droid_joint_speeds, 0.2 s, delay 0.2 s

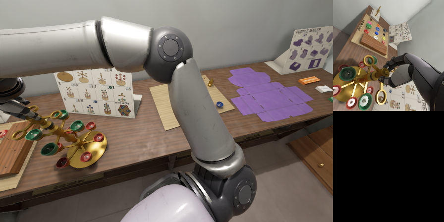R joints 133 1 75 77 -64 -57 32, 461 205 292, 0 0 -100, 72 69 0, 20, tips 12 22 104, 20 55 105, 5 55 106, -9 36 47. Torso joints 693. Base. Head -31 54. Camera 114 -38 556, 51 -30 -81, -51 -86 0

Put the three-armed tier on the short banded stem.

[0.10, 0.07, 0.17, -0.21, 0.06, -0.34, -0.06, 0.65, 0.000, -0.016, 0.000, 0.001, 0.017, 0.000, 0.000, 0.017, 0.001, 0.000, 0.000, 0.000, 0.003, 0.000, 0.000, 0.00, 0.00, 0.00]
